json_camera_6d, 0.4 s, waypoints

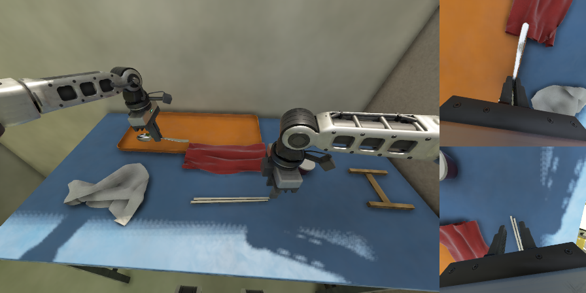R 144 115 454, 0 71 71, 1 71 -71, 28. L -221 -34 590, 14 70 70, -6 71 -70, 5. Base. Camera 467, 0 -71 -71
{"right": {"position": [0.144, 0.115, 0.454], "rotation": [1.000, -0.007, 0.010, 0.012, 0.707, -0.707], "gripper": 0.028}, "left": {"position": [-0.221, -0.034, 0.590], "rotation": [0.988, -0.060, -0.142, -0.057, 0.712, -0.699], "gripper": 0.005}, "base": [0.000, 0.000, 0.000]}

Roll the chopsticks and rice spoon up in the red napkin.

{"right": {"position": [0.050, 0.122, 0.456], "rotation": [1.000, -0.013, 0.016, 0.020, 0.707, -0.707], "gripper": 0.028}, "left": {"position": [-0.268, -0.034, 0.644], "rotation": [0.988, -0.062, -0.142, -0.057, 0.706, -0.706], "gripper": 0.000}, "base": [0.000, 0.000, 0.000]}
